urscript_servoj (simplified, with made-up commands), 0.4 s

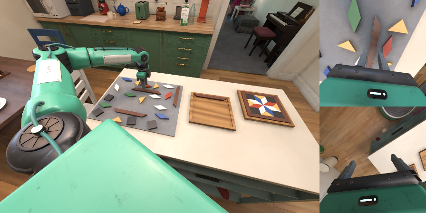R joints -6 119 13 111 119 -84 25, 457 -459 309, 0 0 -100, 0 100 0, 110. L joints 89 73 -101 94 89 -78 -45, 553 513 63, 0 0 -100, 91 40 0, 33. Torso joints 642. Base. Head 38 49. Camera 115 48 579, 52 40 -76, 61 -79 0
right: servoj([-0.1134, 2.0769, 0.2203, 1.9413, 2.0725, -1.4689, 0.4308])
right: rq_move(0)
left: servoj([1.5556, 1.2754, -1.7553, 1.6472, 1.5521, -1.3666, -0.7814])
left: rq_move(178)
set_torso([0.642])
set_base([0.000, 0.000, 0.0000])
set_head([0.6551, 0.8608])

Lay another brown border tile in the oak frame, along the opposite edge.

left: servoj([1.5336, 1.3008, -1.7584, 1.6393, 1.5448, -1.3449, -0.8127])
set_base([0.000, 0.000, -0.0003])
set_head([0.6538, 0.8604])
